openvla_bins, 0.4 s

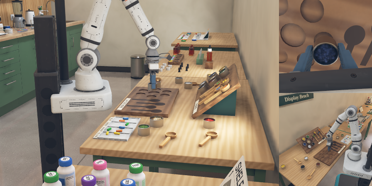R 69 -40 1918, 1 97 24, 9 24 -97, 47. Base. Camera 541, -1 -97 -26

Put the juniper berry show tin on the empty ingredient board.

141 110 203 130 128 128 95 128 128 128
